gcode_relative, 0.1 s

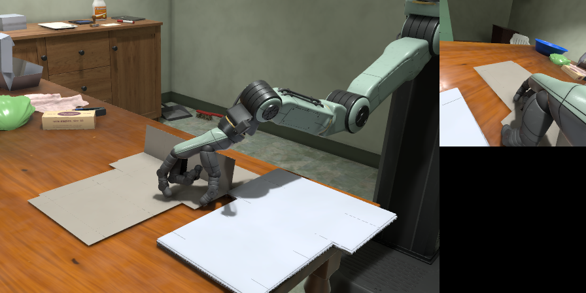R 920 -154 791, 31 11 -95, 44 -90 4, 41, tips 19 15 142, 20 98 143, 8 52 89, -13 48 80. Camera 1558 488 1281, -70 -61 -38, -67 74 4

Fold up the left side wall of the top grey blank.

G91 G1 X0.3 Y-0.5 Z-0.9 A0.0 B0.0 C0.0 S41.2
